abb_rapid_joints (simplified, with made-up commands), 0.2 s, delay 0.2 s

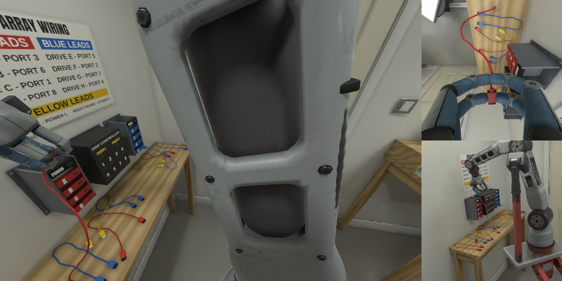R joints -37 10 97 -21 73 3, 719 232 1201, 22 -25 -94, 75 66 0, 0, tips 17 -6 131, 18 4 130, -18 14 131, -18 -14 130. Torso joints 419. Base. Camera 277 132 1414, 65 -56 -51, -65 -76 0
MoveAbsJ [-37.5,10.2,96.8,-20.7,72.7,2.7], v10, fine, tool0;
g_MoveTo 0.0;
Set_thumb [17.5,-6.4,131.4];
Set_index [18.4,3.5,130.0];
Set_middle [-18.4,13.7,130.7];
Set_ring [-18.4,-14.0,130.3];
Set_torso [418.9];
Set_base [0.0,0.0,0.0];

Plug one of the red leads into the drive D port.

MoveAbsJ [-31.7,7.0,109.1,-18.0,58.0,-15.8], v300, fine, tool0;
g_MoveTo 0.3;
Set_thumb [18.5,18.7,106.8];
Set_index [18.4,-30.3,91.5];
Set_middle [-18.4,-23.3,94.7];
Set_ring [-18.4,22.7,95.0];
Set_base [0.1,0.1,0.0];
